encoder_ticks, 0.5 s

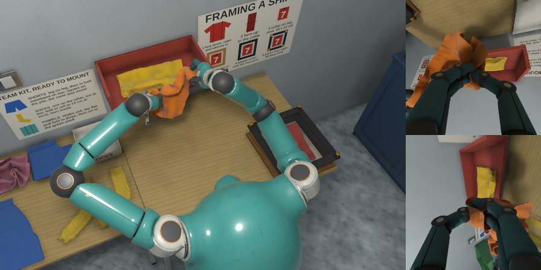R joints 86 27 -20 109 29 -115 -130, 543 -69 535, 86 9 -50, -50 5 -86, 0, tips 0 -2 141, 12 8 145, -12 7 145. L joints 109 70 -66 111 -92 69 139, 511 108 471, 61 -32 -73, 40 91 -6, 0, tips 0 4 142, 12 -6 144, -12 -6 144. Torso joints 487. Base. Camera -374 307 1491, 53 -25 -81, -41 -91 1
3031,2354,1820,3285,2373,738,569,0,0,-2,141,12,8,145,-12,7,145,3284,2848,1294,3312,1005,2835,3631,0,0,4,142,12,-6,144,-12,-6,144,487,0,0,2048

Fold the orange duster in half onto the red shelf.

3165,2444,1708,3194,2546,740,633,0,0,13,133,12,-8,137,-12,-8,138,3235,2874,1289,3360,964,2768,3625,0,0,-12,132,12,8,138,-12,8,138,486,0,0,2048
